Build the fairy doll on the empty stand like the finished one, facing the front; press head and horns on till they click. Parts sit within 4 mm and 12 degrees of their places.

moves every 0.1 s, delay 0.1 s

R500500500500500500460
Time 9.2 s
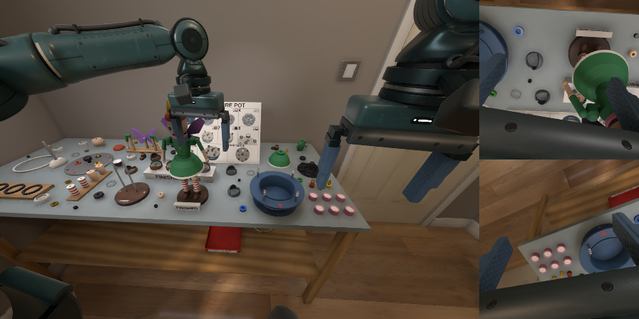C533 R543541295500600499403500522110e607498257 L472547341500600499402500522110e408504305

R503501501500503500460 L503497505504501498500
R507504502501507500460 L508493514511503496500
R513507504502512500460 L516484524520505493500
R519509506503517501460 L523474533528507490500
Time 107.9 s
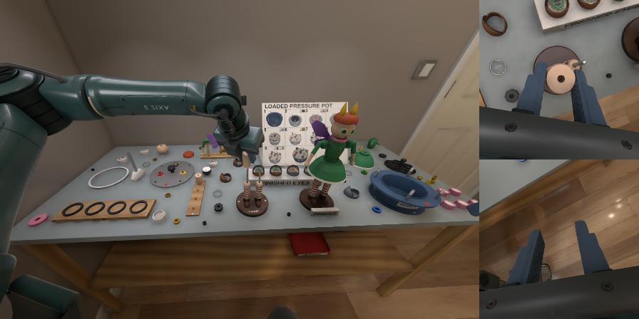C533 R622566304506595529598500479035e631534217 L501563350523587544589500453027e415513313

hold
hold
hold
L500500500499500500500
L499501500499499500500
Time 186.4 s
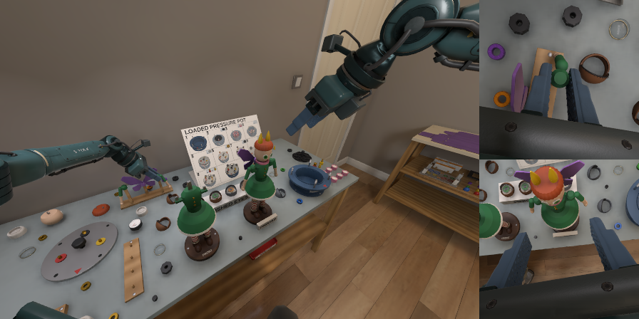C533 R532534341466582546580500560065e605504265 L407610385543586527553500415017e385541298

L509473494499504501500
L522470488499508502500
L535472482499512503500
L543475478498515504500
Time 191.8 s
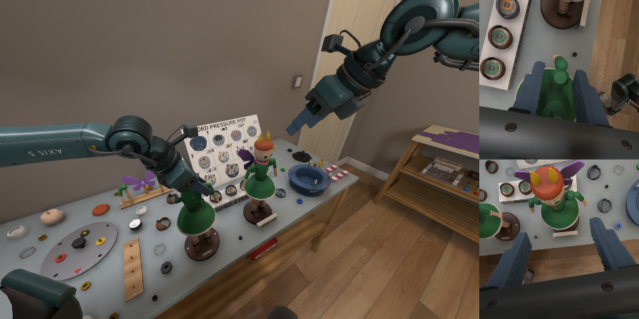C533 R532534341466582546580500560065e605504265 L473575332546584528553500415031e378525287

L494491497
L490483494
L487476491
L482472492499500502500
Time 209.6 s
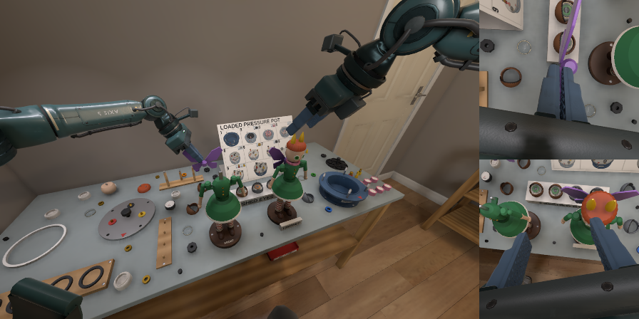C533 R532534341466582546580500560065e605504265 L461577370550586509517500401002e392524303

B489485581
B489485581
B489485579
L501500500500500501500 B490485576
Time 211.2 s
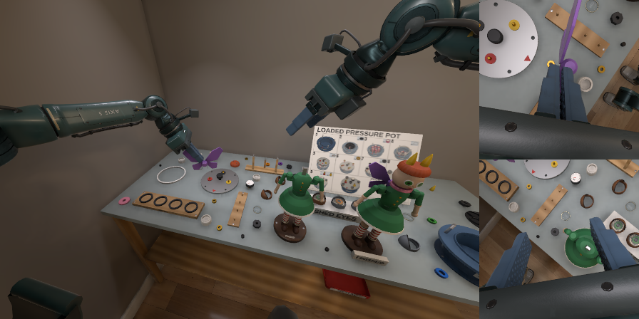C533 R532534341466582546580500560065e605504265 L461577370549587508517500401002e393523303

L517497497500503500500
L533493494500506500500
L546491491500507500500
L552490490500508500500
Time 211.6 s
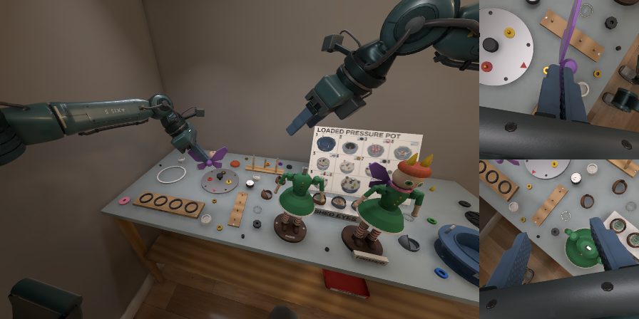C533 R532534341466582546580500560065e605504265 L467576369549587506513500401002e396522305

L555489489500509500500e533490517
L556489489500509499500e536489516
L556488490500509499500
L555489489500509500500
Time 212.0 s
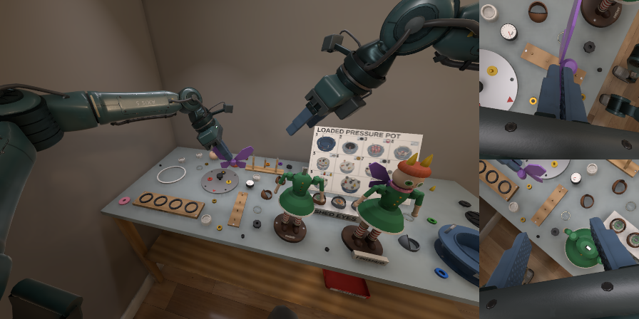C533 R532534341466582546580500560065e605504265 L490571365550587500501500400002e409518312

L555489489500509500500
L555489489500509499500
L555489489500509499500
L553489490500508500500
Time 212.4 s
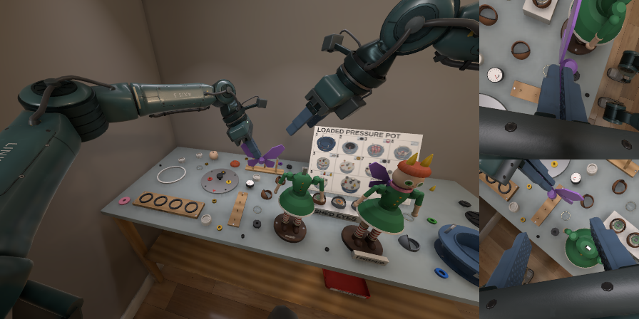C533 R532534341466582546580500560065e605504265 L513566361549587493487500401002e427517318

L549490491500507500500e547497501
L540492492500506499500
L523495495501504499500
L508499499
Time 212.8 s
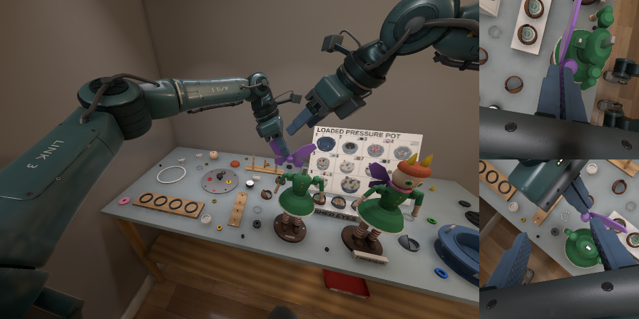C533 R532534341466582546580500560065e605504265 L534562357549587488477500403002e447516319

L500500501500500500500
L500500500
hold
L501500499
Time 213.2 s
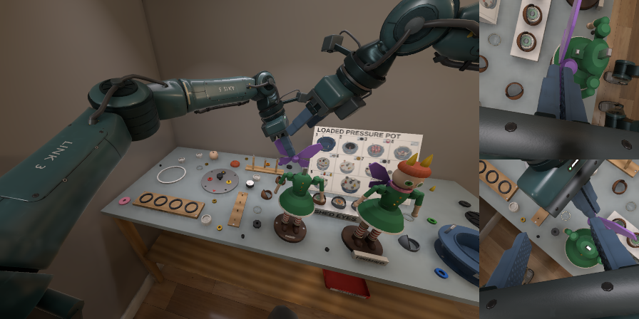C533 R532534341466582546580500560065e605504265 L536562357549587488475500403002e449517319

L506503494
L512506488500501501500
L514510487
L511511491
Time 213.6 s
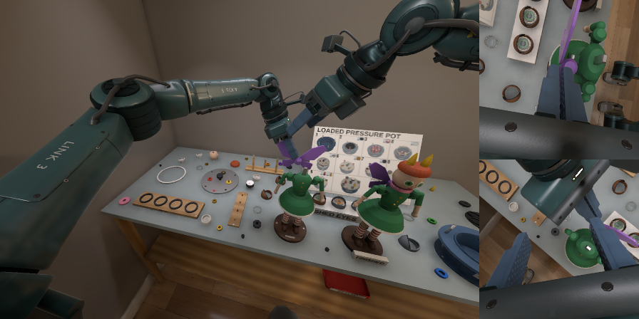C533 R532534341466582546580500560065e605504265 L538563354548587487475500403002e450517319

L505508495
hold
L500500500
hold
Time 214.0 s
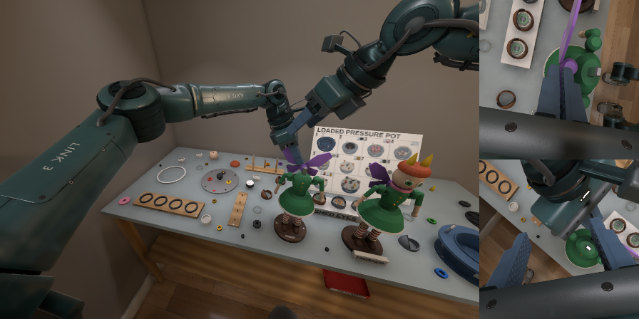C533 R532534341466582546580500560065e605504265 L541566352548587487475500403002e452517319

hold
L500501501
L500502501500501500500
L500504501
L500505500
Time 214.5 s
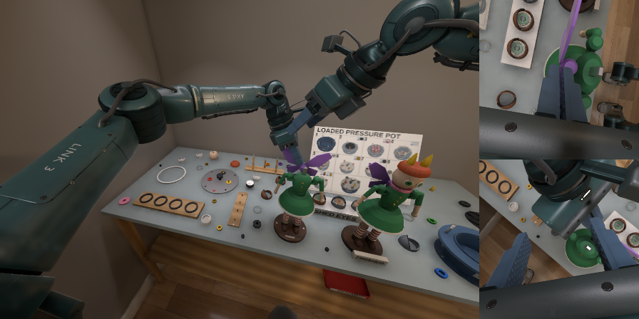C533 R532534341466582546580500560065e605504265 L541567352547587487474500403002e452518319

L500505500
L500505500
L500505500
L500505500
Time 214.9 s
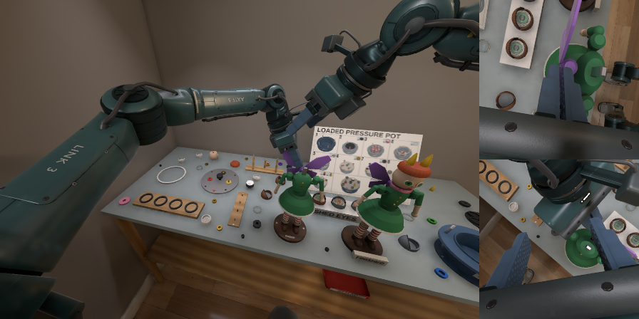C533 R532534341466582546580500560065e605504265 L541569352547587487474500404002e452519319

L500504500
L500504501
hold
L500501500
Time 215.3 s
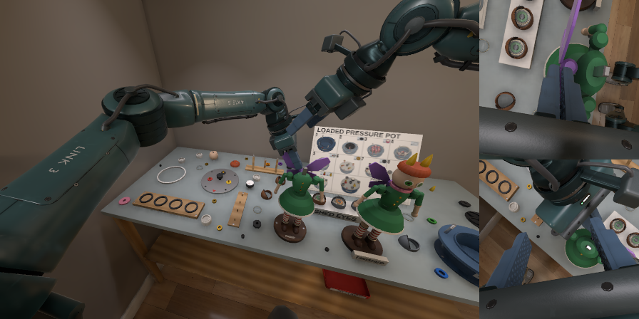C533 R532534341466582546580500560065e605504265 L541571352548587487474500404002e452520320

hold
hold
L500501500501500500513
hold
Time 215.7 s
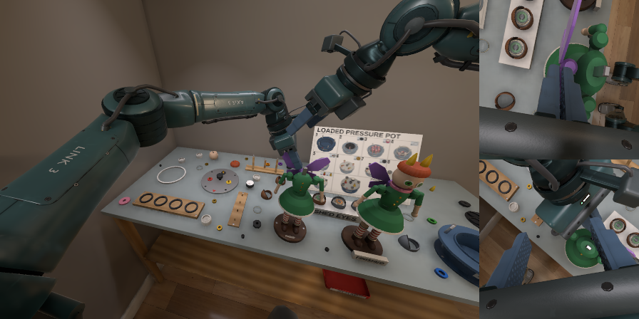C533 R532534341466582546580500560065e605504265 L541571352548587487474500404002e452520320

hold
hold
L500499500
L497493501
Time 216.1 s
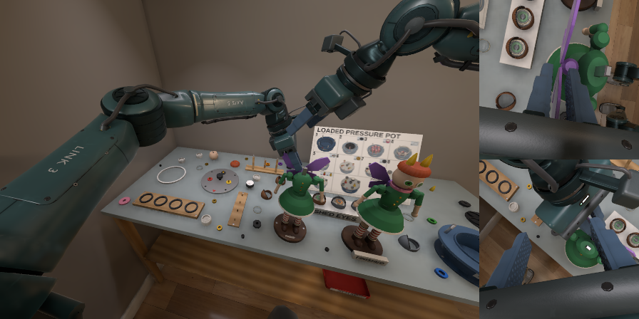C533 R532534341466582546580500560065e605504265 L541571352548587487474501403015e451520320

L492486502
L487477503
L485472504
L487475504
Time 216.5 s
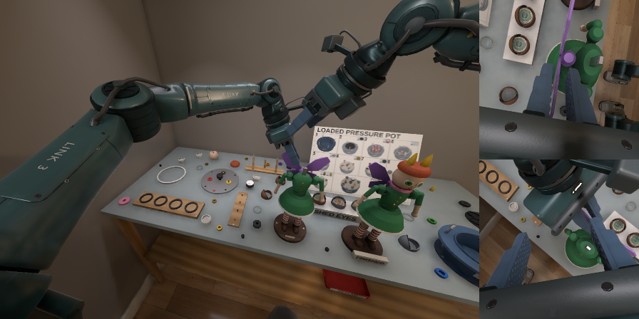C533 R532534341466582546580500560065e605504265 L538564353548587488474501403015e449517319

L490482503
L494490501
hold
hold
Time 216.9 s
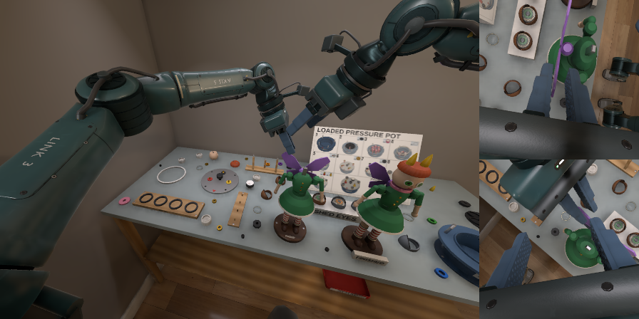C533 R532534341466582546580500560065e605504265 L534557354548587488474501403015e446514318

hold
L489504502500494500540
L477508504500488500540
L466511505500484500540
L463513505500482500534e458491492
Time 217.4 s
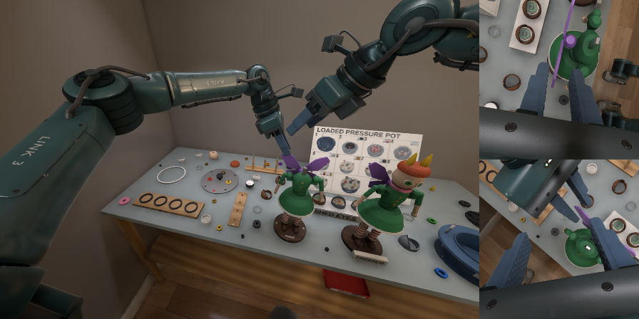C533 R532534341466582546580500560065e605504265 L529559355549587492482501402028e440513318

L462513505500481500500
L461513505500481500500
L460514505500481500500
L460514506500480500500
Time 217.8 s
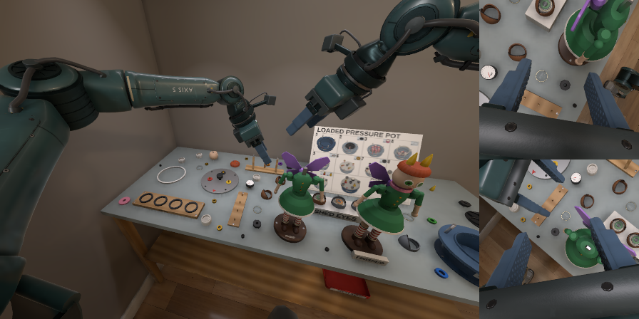C533 R532534341466582546580500560065e605504265 L514564356549587505509501400062e423510314

L461513506500480500500
L461513505500481500500
L460514505499481500500
L460514505499481500500e473504486
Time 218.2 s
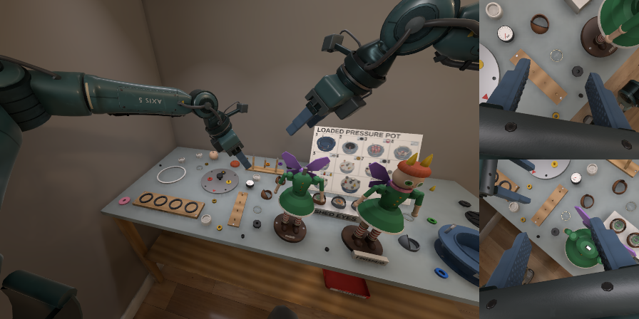C533 R532534341466582546580500560065e605504265 L497570358546587519537501407062e409509308

L460513506500480500500e472512488
L460513505500480500500e471519489
L459514505500480500500e473519488
L459514505500481500500e475519487
